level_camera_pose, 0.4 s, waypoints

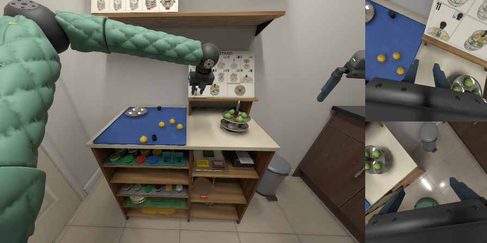R 467 116 323, 16 94 30, 88 0 -47, 110. L 77 184 648, -9 82 57, 99 0 15, 36. Base. Camera 397, 0 49 87, 100 0 0
R617529331516594530588500453110 L519546412491582557599500515036 B500500500

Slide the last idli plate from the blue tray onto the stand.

L485556421481582555594500533036
